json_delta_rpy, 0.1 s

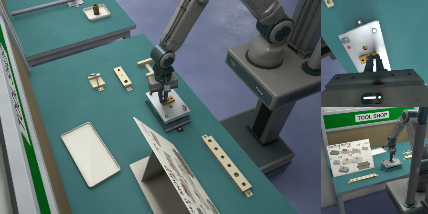R 557 0 93, 0 0 -100, 99 -16 0, 8. Base. Camera 885 725 943, -26 -61 -75, -91 41 -1

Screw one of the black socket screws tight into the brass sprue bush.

{"arm": {"rotation": {"roll": 0.1, "pitch": -0.1, "yaw": -12.0}, "grip": 0.00}}
